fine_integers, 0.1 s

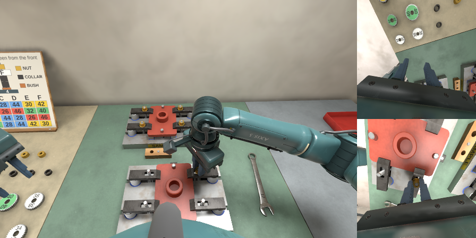R 377 -78 954, 0 0 -100, 88 47 0, 16. L 319 356 1032, 0 0 -100, 86 -52 1, 41. Base. Camera 111 -4 1407, 72 -4 -69, -5 -100 0
37740,-7790,95379,-16120,-26932,17,1600,31859,35556,103229,27305,15438,32,4064,0,0,0

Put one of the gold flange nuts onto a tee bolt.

37736,-7881,95279,-19948,-24283,131,662,31862,35575,103219,27307,15440,31,4064,-9,-13,4
